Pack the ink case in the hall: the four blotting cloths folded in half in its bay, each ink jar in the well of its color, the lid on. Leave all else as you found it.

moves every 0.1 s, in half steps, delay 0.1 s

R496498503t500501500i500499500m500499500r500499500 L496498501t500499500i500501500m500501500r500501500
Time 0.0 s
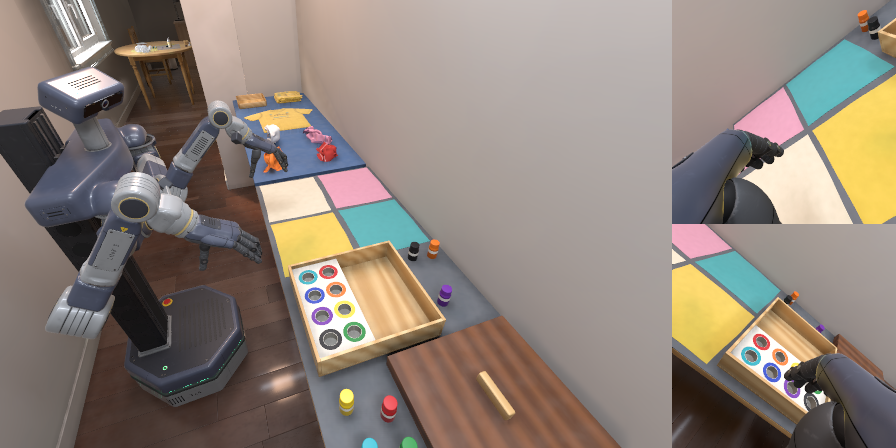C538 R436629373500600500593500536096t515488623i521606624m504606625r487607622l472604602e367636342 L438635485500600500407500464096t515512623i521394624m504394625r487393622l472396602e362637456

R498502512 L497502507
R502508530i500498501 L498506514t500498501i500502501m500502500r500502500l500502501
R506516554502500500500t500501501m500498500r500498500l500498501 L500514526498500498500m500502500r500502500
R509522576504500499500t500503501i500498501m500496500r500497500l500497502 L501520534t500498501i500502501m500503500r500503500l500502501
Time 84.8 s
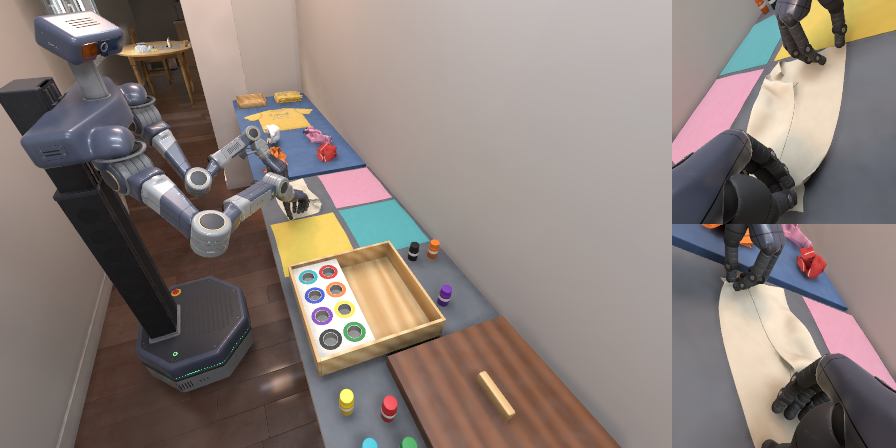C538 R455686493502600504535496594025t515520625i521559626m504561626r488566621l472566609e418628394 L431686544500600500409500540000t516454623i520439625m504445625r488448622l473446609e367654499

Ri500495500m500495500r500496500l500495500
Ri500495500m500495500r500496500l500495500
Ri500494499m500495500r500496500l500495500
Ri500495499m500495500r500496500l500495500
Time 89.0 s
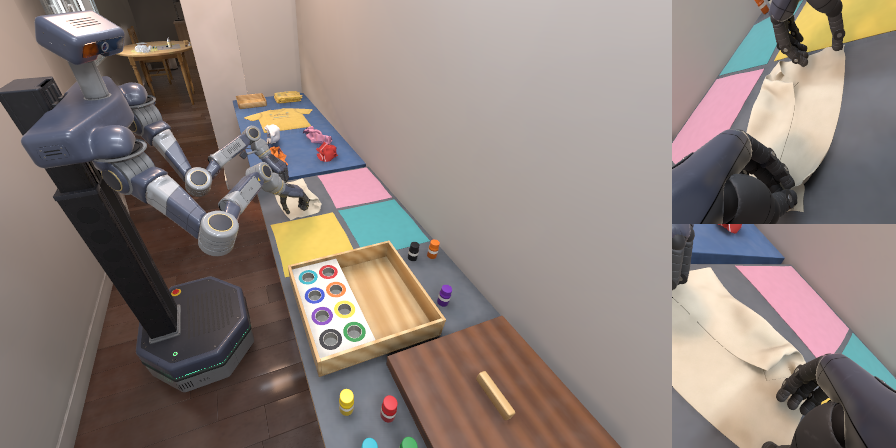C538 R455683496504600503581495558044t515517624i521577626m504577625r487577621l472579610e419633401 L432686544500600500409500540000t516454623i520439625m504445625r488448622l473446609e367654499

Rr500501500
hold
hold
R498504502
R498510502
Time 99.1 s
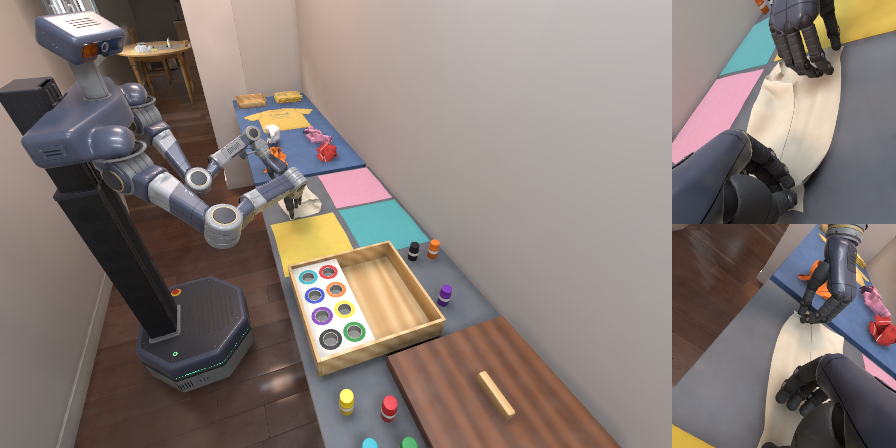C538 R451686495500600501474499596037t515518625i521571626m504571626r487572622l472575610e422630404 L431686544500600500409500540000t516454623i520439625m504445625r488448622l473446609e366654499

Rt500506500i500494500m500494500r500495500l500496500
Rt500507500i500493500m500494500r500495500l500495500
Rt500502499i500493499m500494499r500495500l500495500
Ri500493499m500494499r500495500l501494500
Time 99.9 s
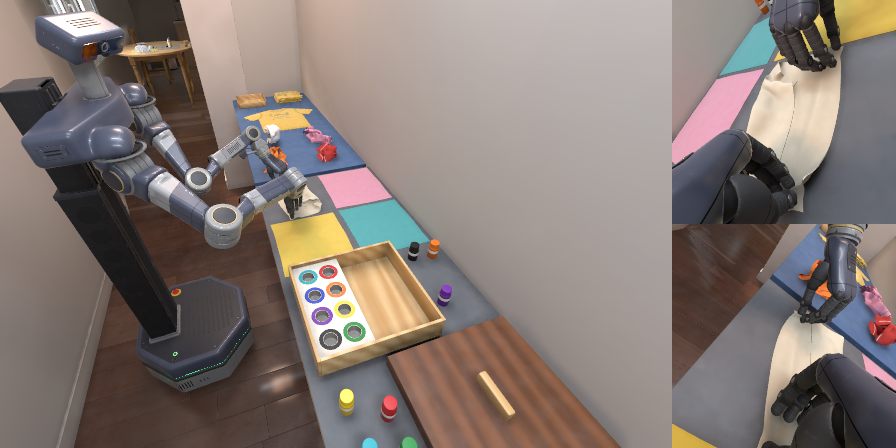C538 R451686495500600501474499596023t515519624i521557626m504558625r487560622l472562610e422631404 L431686544500600500409500540000t516454623i520439625m504445625r488448622l473446609e366654499

Ri500494499m500495500r500495500l500494500
Ri500492498m500495500r500495500l500494500
Ri500492498m500495500r500494500l500494500
Rm500495500r500494500l500494500
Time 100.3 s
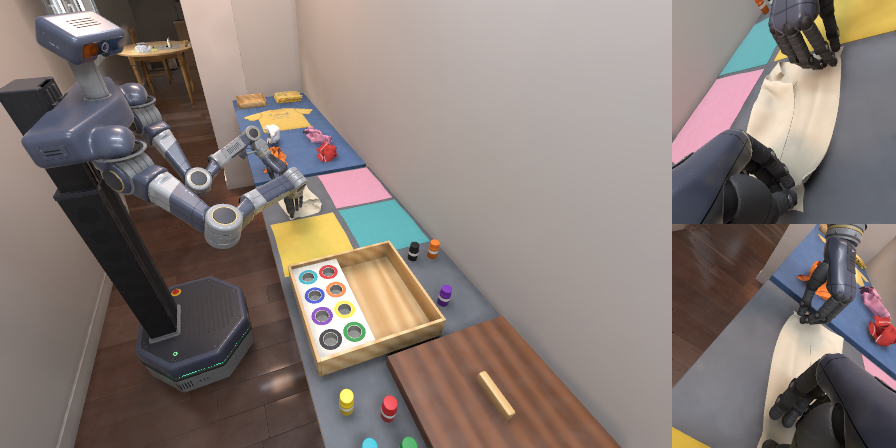C538 R451686496500600502474498596015t515521624i521550625m504552625r487554622l472555610e422631404 L431686544500600500409500540000t516454623i520439625m504445625r488448622l473446609e366654499

Rt500504500i499500500m500499500r500494500
Rt501509499i500499499m500499499l501497499
Rt501515498i500497499m500497499
Rt501516498i500497499m500496499
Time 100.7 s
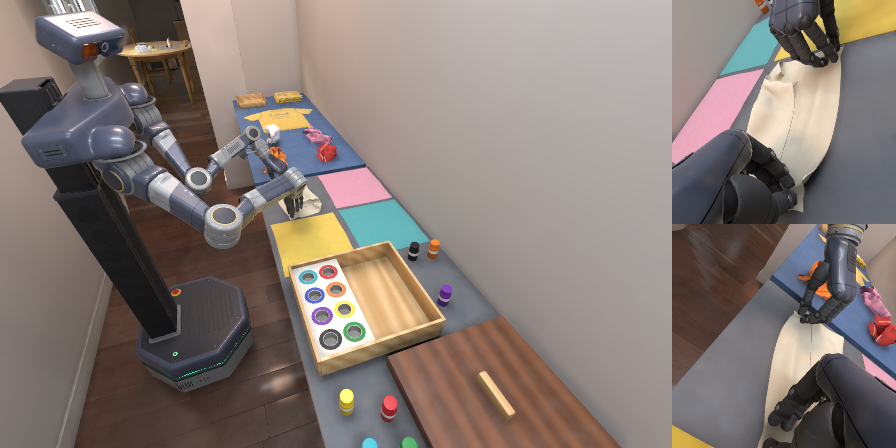C538 R451686495500600501474499596010t515522624i520545624m504550625r487548622l472549610e422631404 L431686544500600500409500540000t516454623i520439625m504445625r488448622l473446609e366654499

Rt501512498i500498499m501496499
Rt501508498m501496499
hold
hold
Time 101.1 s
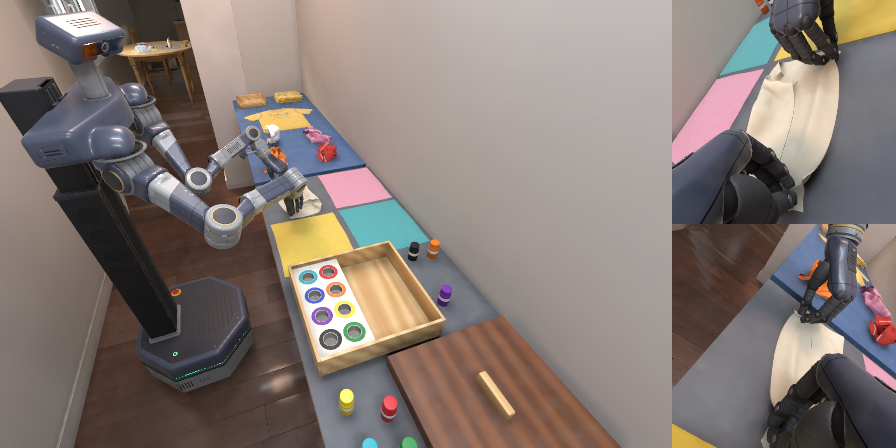C538 R451686495500600501474499596000t515534623i521544623m505544624r487547622l473549609e422631404 L432686544500600500409500540000t516454623i520439625m504445625r488448622l473446609e366654499

Rt501506499
hold
R498496500
R498494500
R498492502
R498488502
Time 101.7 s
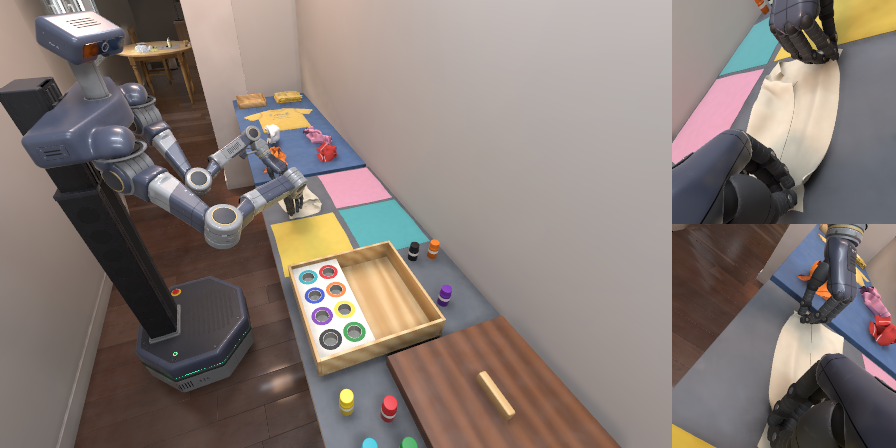C538 R451686495500600502474498596000t515535623i521545624m505544624r487547622l473549609e422630404 L432686544500600500409500540000t516454623i520439625m504445625r488448622l473446609e366654499

R496486501
R496484501
R498480500i499500500m500504500r500504500l500504500
R498482500
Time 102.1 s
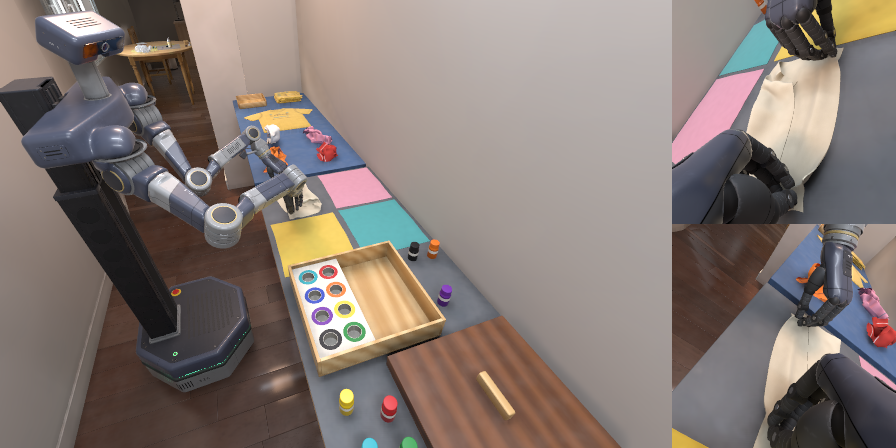C538 R451683495500600502474498596000t515535623i521545624m505544624r487547622l473549609e422630404 L432686544500600500409500540000t516454623i520439625m504445625r488448622l473446609e366654499

R498490500
Rt500499500i500501500m499502501
hold
hold
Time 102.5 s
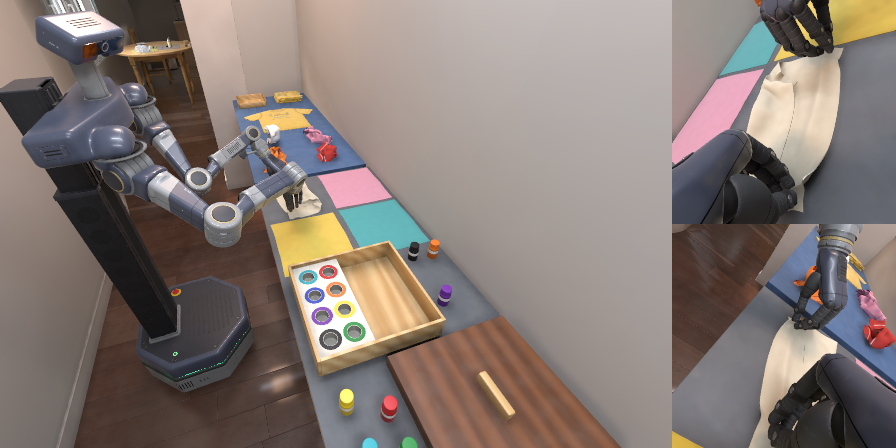C538 R451681495500600502474498596000t515536623i520547625m504548624r487551622l473553609e423629404 L432686544500600500409500540000t516454623i520439625m504445625r488448622l473446609e366654499

R501500504500498500500t500499500i500502500m500502500r500501500l499501501
R503500510500496500500t500492501i501512503m500512502r500510501l498510502
R504500512500496500500t500482501i501527502m500525502r500520501l498521502
R504502512500496500500t500478501i500528501m500527501r500530500l500525501
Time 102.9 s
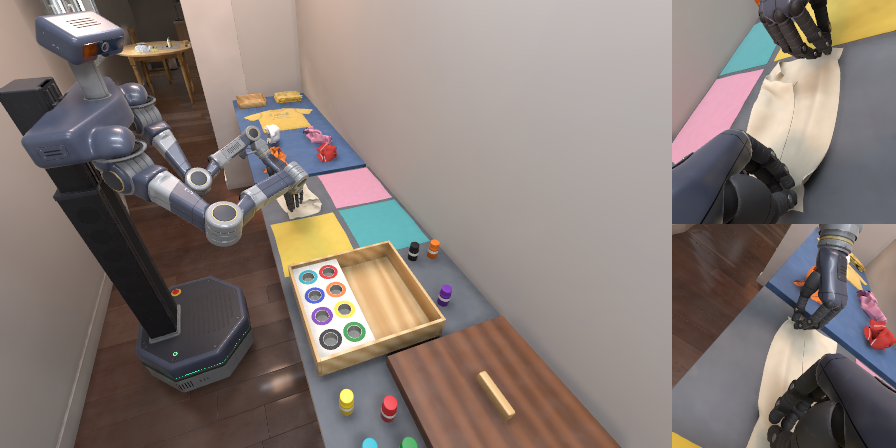C538 R452681497499600502472498596010t515531624i521555626m504556626r487557622l471558610e424629406 L432686544500600500409500540000t516454623i520439625m504445625r488448622l473446609e366654499

R503502508t500483500i500523498m500517499r501522499l502522498
R503500506m500513499l502512498
R500500502i500506499r500505499l501507498
Re502494502
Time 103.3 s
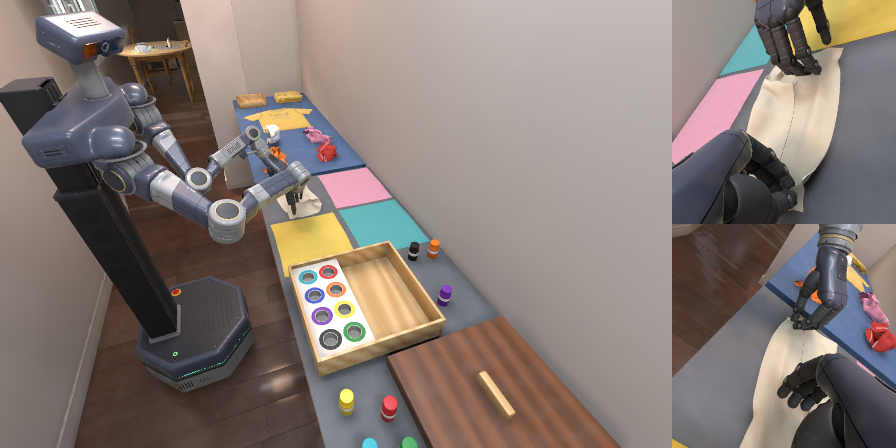C538 R453682498499600502471498596053t515511624i521581625m504579626r488582622l472583610e424629408 L432686544500600500409500540000t516454623i520439625m504445625r488448622l473446609e366654499

R498502500r500501500
hold
R496502501
R496504501
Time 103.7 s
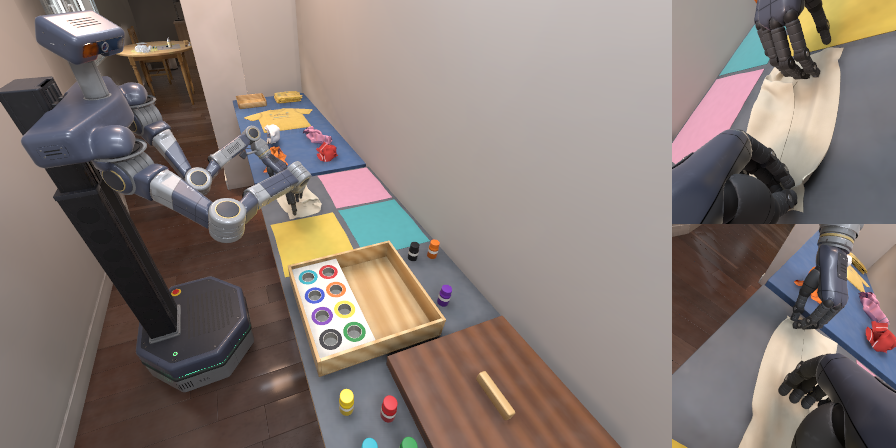C538 R453682498499600502471498596058t515510624i521583625m504583626r488584622l472586609e424628408 L432686544500600500409500540000t516454623i520439625m504445625r488448622l473446609e366654499

R498504500
R498504500
hold
R498502500
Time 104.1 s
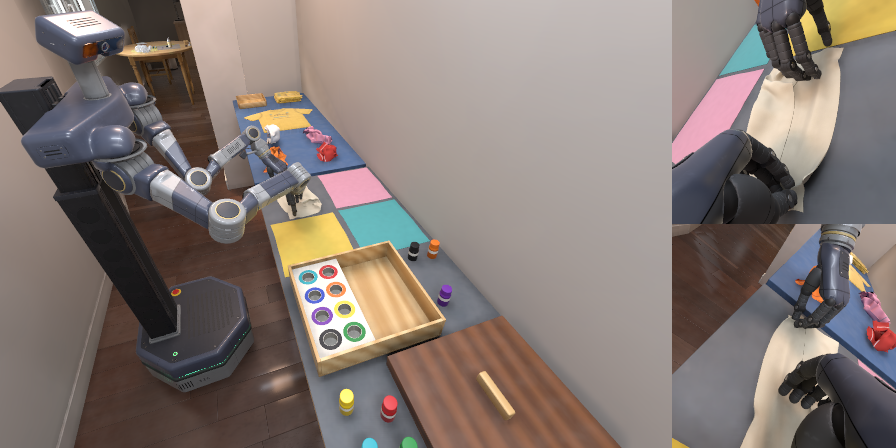C538 R453683498499600502471498596058t515510624i521583625m504583626r488584622l472586609e424629408 L432686544500600500409500540000t516454623i520439625m504445625r488448622l473446609e366654499

R498504500
R498504500
R498504500
hold
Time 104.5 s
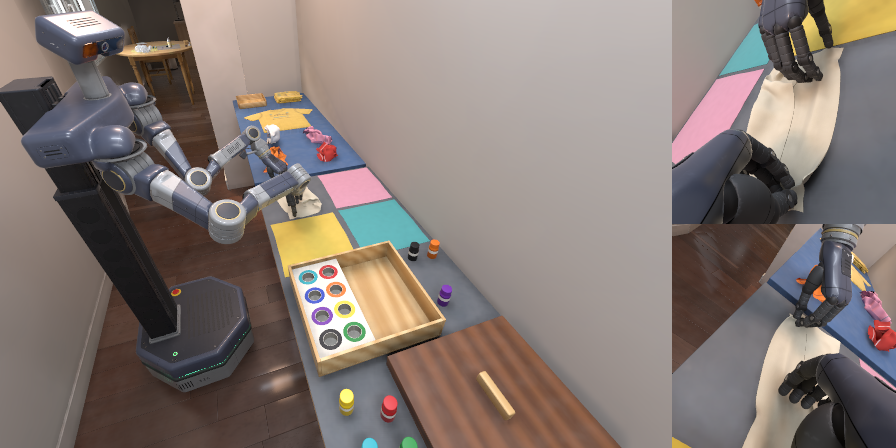C538 R453684498499600502471498596058t515510624i521583625m504583626r488584622l472586609e424630408 L432686544500600500409500540000t516454623i520439625m504445625r488448622l473446609e366654499

hold
R498500502
hold
hold
R496502501
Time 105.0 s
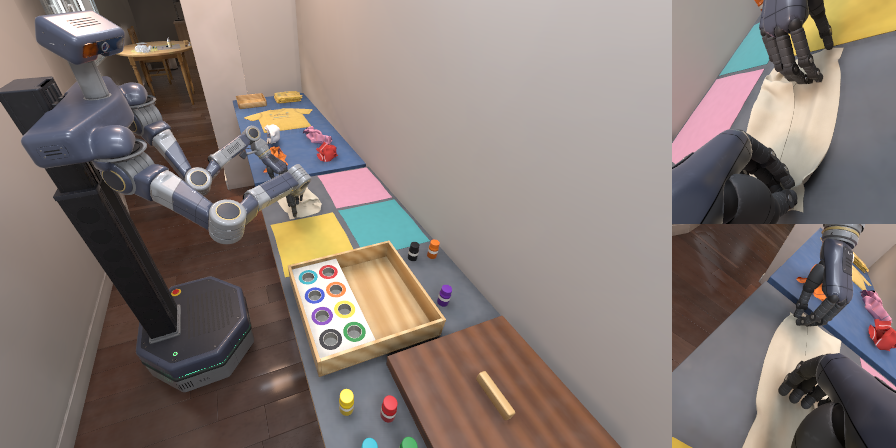C538 R453685498499600502471498596058t515510624i521583625m504584626r488584622l472586609e424630408 L432686544500600500409500540000t516454623i520439625m504445625r488448622l473446609e366654499

R496506501
R498506500
R498506500
hold
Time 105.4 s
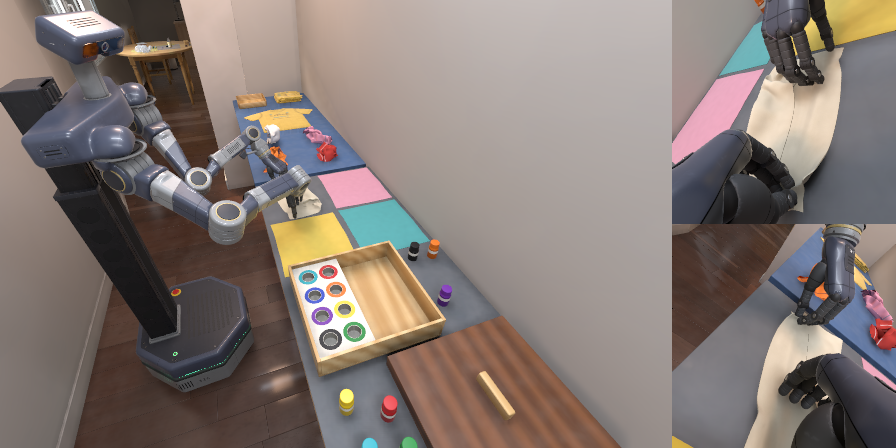C538 R453686498499600502471498596058t515510624i521583625m504584626r488584622l472586609e424630408 L432686544500600500409500540000t516454623i520439625m504445625r488448622l473446609e366654499

hold
Rt500506500i500494500m500495499r500495500l500494500
hold
Rm500495500r500495500l500494500
Ri500495500m500496500r500495500l500494500
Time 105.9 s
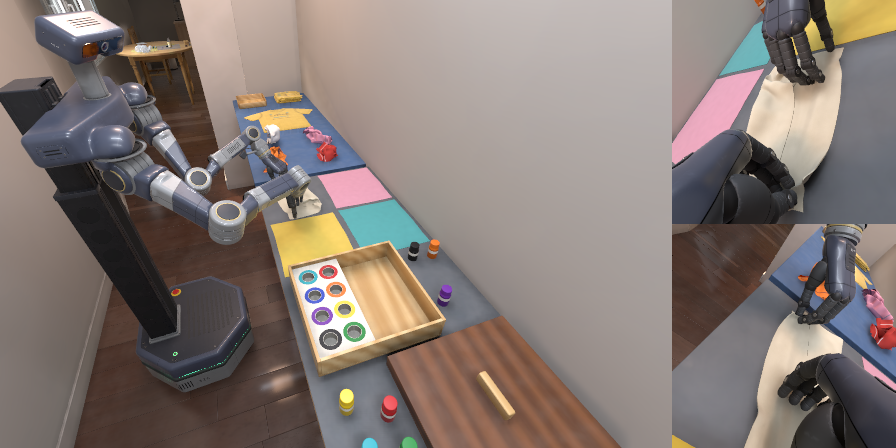C538 R453686498499600501471499596053t515511624i521579625m504580625r488580622l472581609e424630408 L431686544500600500409500540000t516454623i520439625m504445625r488448622l473446609e366654499

Rt500505500m500496500r500495500l500494500
Rt500501500i500496500m500495500r500495500l500494500
Ri500496500m500495500r500495500l500494500
Ri500496500m500496500r500495500l500494500
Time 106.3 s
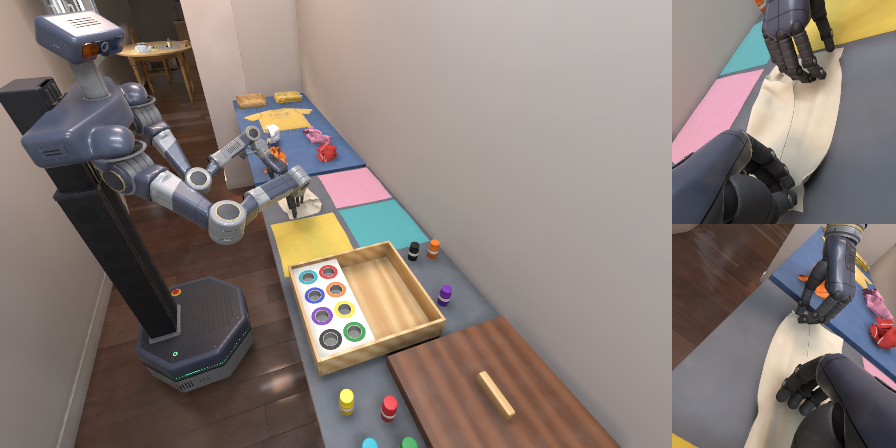C538 R453686498500600501471499596047t515511624i521573625m504574625r488574622l472573609e424630408 L431686544500600500409500540000t516454623i520439625m504445625r488448622l473446609e366654499

Ri500496500m500495500r500495500l500495500
Ri500496500m500496500r500495500l500495500
Ri500496500m500496500r500495500l500495500
Ri500496500m500495500r500495500l500495500
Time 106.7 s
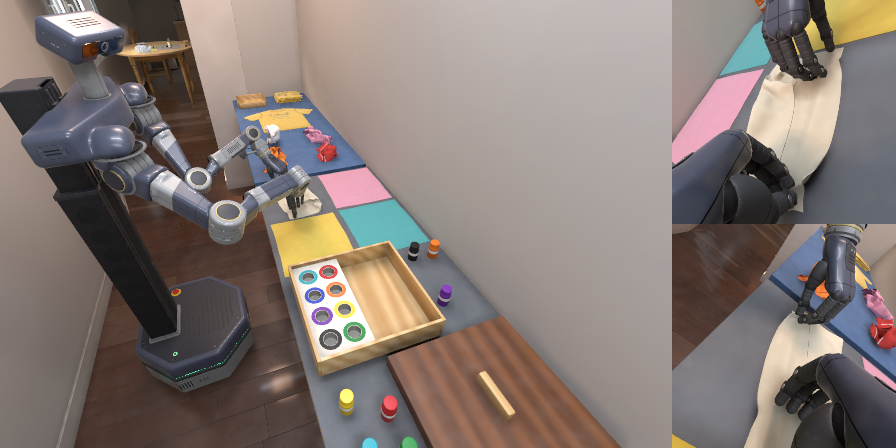C538 R453686498500600501471499596043t515511624i521569625m504569625r488568622l472567609e424630408 L431686544500600500409500540000t516454623i520439625m504445625r488448622l473446609e366654499

Ri500496500r500495500l500495500
Ri500496500m500495500r500495500l500495500
Ri500496500m500495500r500495500l501495500
Ri500496500m500495500r500495500l501495500
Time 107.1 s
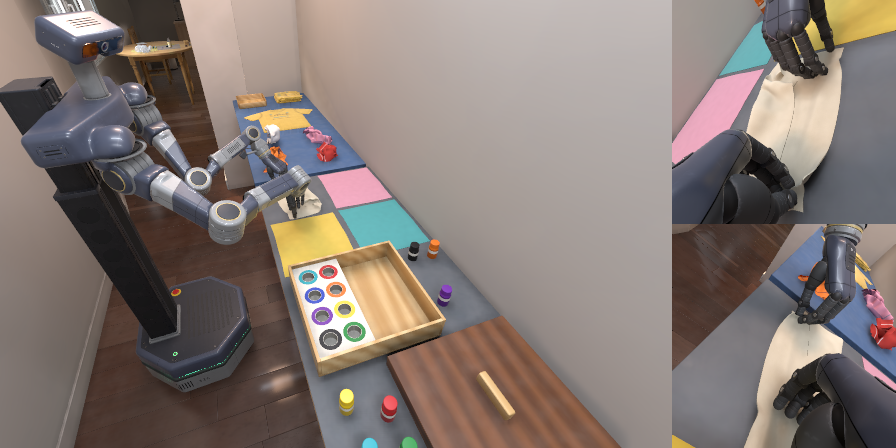C538 R453686498499600501471499596037t515511624i521564625m504563625r488561622l472560609e424630408 L431686544500600500409500540000t516454623i520439625m504445625r488448622l473446609e366654499

Ri500495500m500495500r500495500l500495500
Ri500495500m500495500r500494500l500496500
Ri500495500m500495500r500494500l500495500
Ri500495500m500495500r500494500l500495500
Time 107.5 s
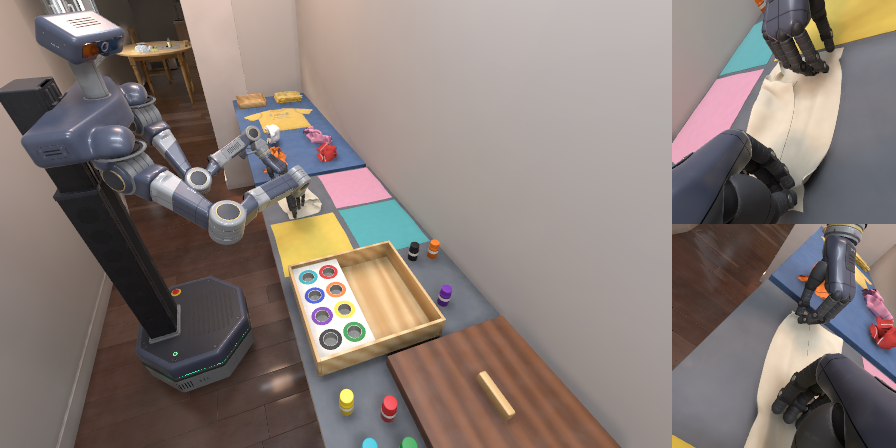C538 R453686498499600501471499596032t515511624i521559625m504557625r488555622l472555609e424630408 L431686544500600500409500540000t516454623i520439625m504445625r488448622l473446609e366654499

Ri500495500m500495500r500494500l500495500
Rt500501500i500494500m500495500
Ri500493499m500495500
Ri500492498m500495500
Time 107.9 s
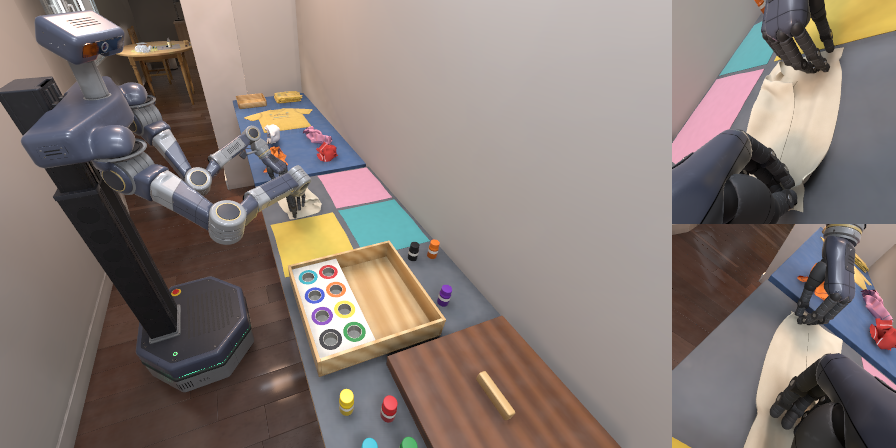C538 R453686498499600502471498596027t515511624i521555626m504551625r488548622l472549609e424630408 L431686544500600500409500540000t516454623i520439625m504445625r488448622l473446609e366654499

Rt500517499i499493497m500498499
Rt502532495i498487495m501495497
Rt504544488i498483492m501492495
Rt504540485i498483491m501490495
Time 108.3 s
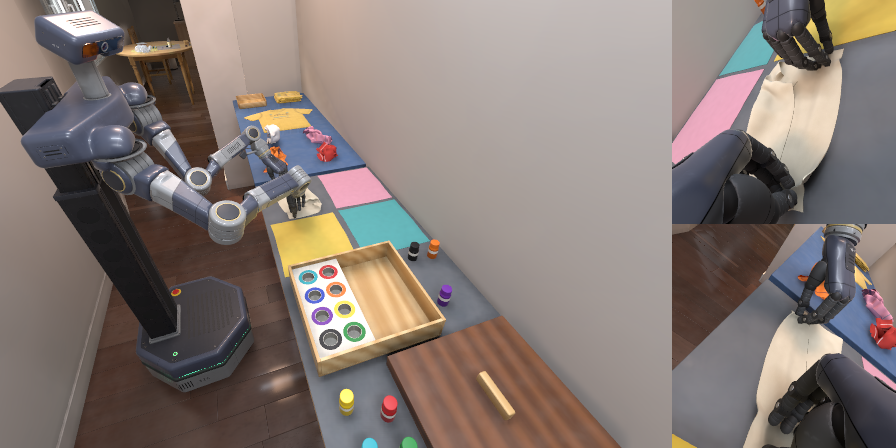C538 R453686498499600502471498596000t516530623i520543623m504545624r488547622l472549609e424631408 L431686544500600500409500540000t516454623i520439625m504445625r488448622l473446609e366654499

Ri499483491
Rt504526488m501495498
Rt504526488m500495497
Rt504527488
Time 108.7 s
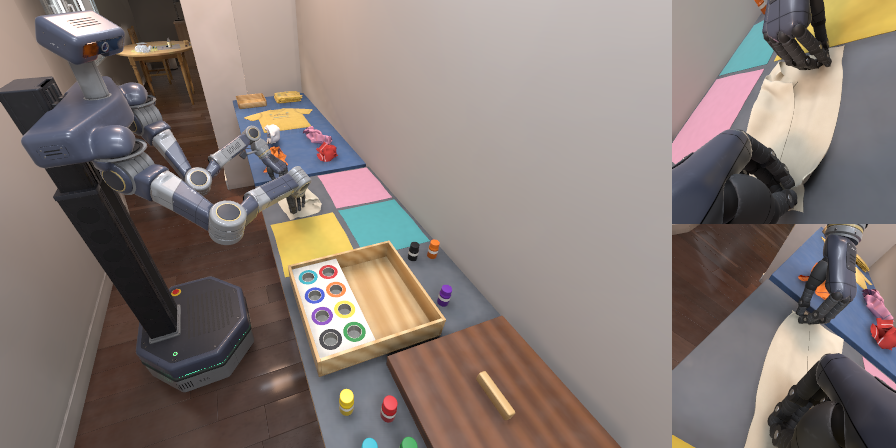C538 R453686498499600502471498596000t515538621i520544624m505542623r488547622l472549609e424631408 L432686544500600500409500540000t516454623i520439625m504445625r488448622l473446609e366654499

hold
R498494500500502500500t504526489i498484491m500495497l500501500
R496484501498508498500t503517494i499493496m499501499r499504500l499505501
R496476499493514497500t501504500i500505500m499511502r499509500l500509500
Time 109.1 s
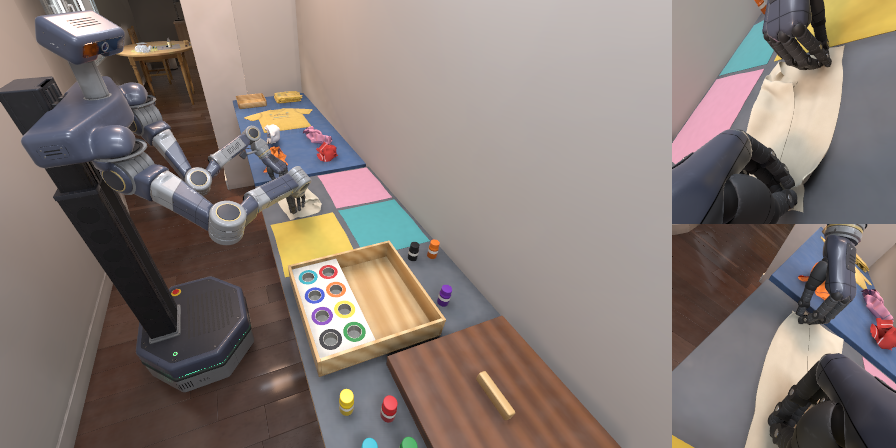C538 R453686498499600502472498596000t515539622i521546624m505542623r488547622l472549609e424630407 L432686544500600500409500540000t516454623i520439625m504445625r488448622l473446609e366654499

R495478493493522497500t500488503i501516502m499520503r500518500l500516500
R496484488494530499500t500494503i501512502m500510502r501508500l500508500
R498490484494532499500t500487502i501515500m500513500r501511500l501512500
R499492482494532499500t500497500i500504499m500505499r500503500l501504500e497478476
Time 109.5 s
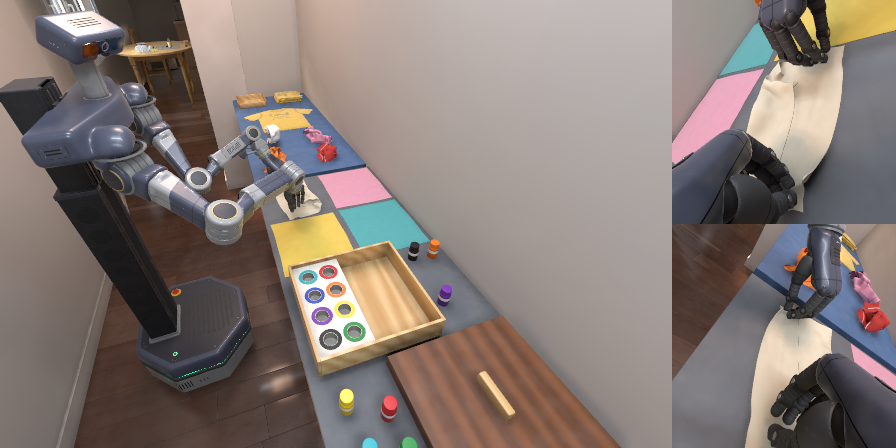C538 R452682496500600497490503599011t515533624i521560626m504558626r488561622l472563610e423626403 L431686544500600500409500540000t516454623i520439625m504445625r488448622l473446609e366654499

R501492482496532501500t500490500i500510499m500513500r500509500l501509500e497476478
R500494484496532501500t500498500i500502500m500504500r500503500l500502500
R500496488496532501500t500493500i500507500m500507500r500507500l500507500
R497498492494532501500m500504500
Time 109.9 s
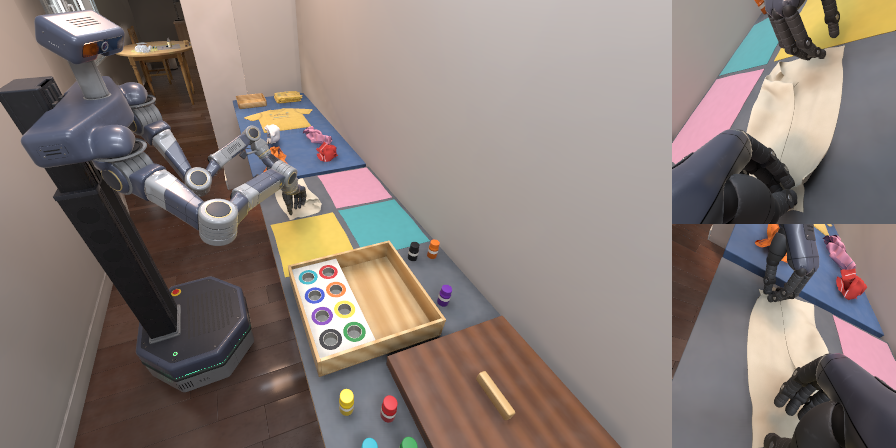C538 R453681492499600493511507599028t515525624i521569625m504568625r488569622l473570610e422622399 L432686544500600500409500540000t516454623i520439625m504445625r488448622l473446609e366654499

R496500499494532501500
R494502501494532501500
R494502501496532503500e507486507
R494504501496532503500
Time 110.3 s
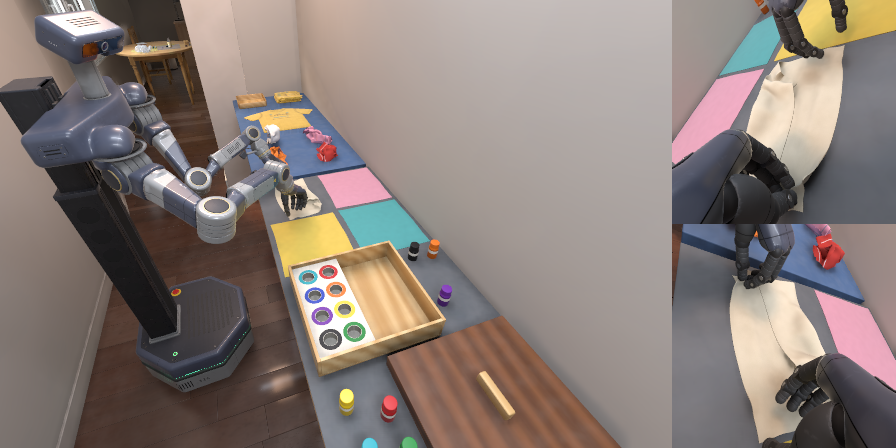C538 R452681491496599490538511592036t515522624i521572625m504572625r488573622l473575610e423619398 L432686544500600500409500540000t516454623i520439625m504445625r488448622l473446609e366654499

R494506503494532503500
R494508503494530503500
R494506503496524501500
R494504503498516500500
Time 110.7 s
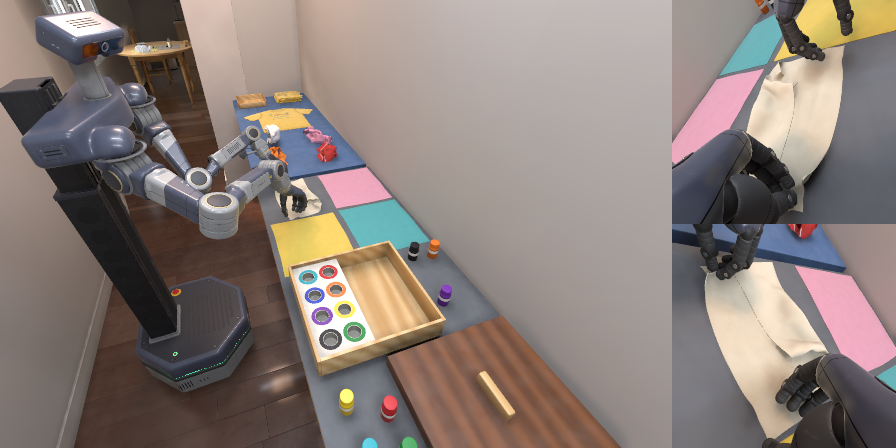C538 R452683491491599488558515580036t515522624i521572625m504572625r488573622l473575610e424618400 L432686544500600500409500540000t516454623i520439625m504445625r488448622l473446609e366654499

R496502501500508500500
R498500500
hold
hold
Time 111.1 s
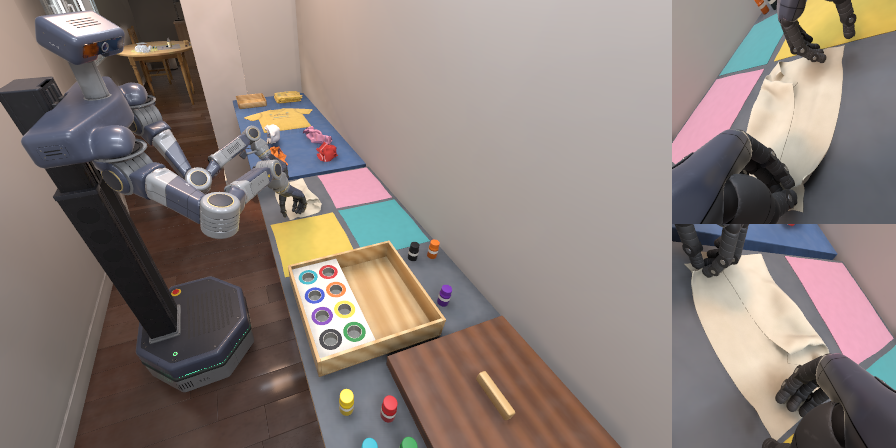C538 R451683491490599488562515577036t515522624i521572625m504572625r488573622l473575610e424618400 L432686544500600500409500540000t516454623i520439625m504445625r488448622l473446609e366654499

R498502500
R498508500
R498510500
R498508500
hold
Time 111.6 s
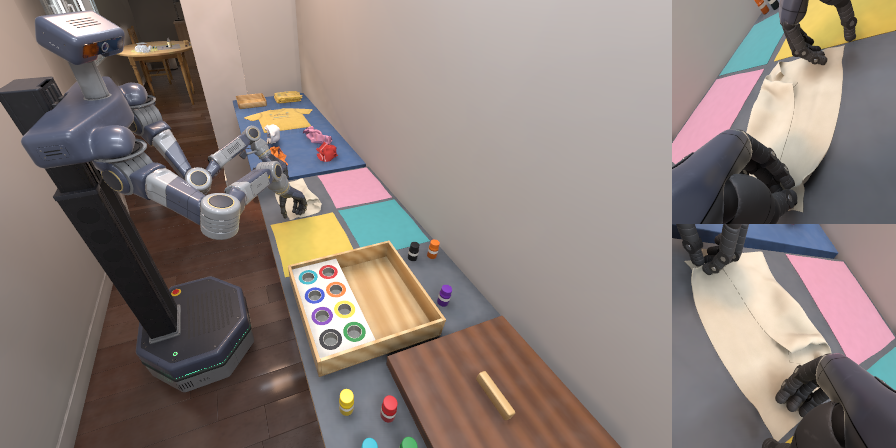C538 R451685491490599488562515577036t515522624i521572625m504572625r488573622l473575610e424619401 L432686544500600500409500540000t516454623i520439625m504445625r488448622l473446609e366654499

hold
R490500499e502492502 L494498499
R483500496 L488498498
R475500494 L481498497
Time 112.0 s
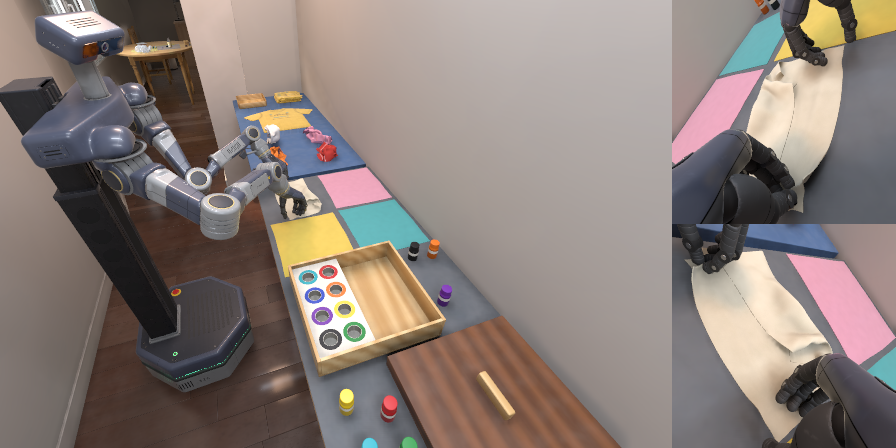C538 R451685491491599488562515577036t515522624i521573625m504572625r488573622l473575610e424619400 L431686544500600500409500540000t516454623i520439625m504445625r488448622l473446609e366654499

R471500492 L479496497
R469500492i500498500 L477496497
R467500493 L477496495
R469500492 L477496495
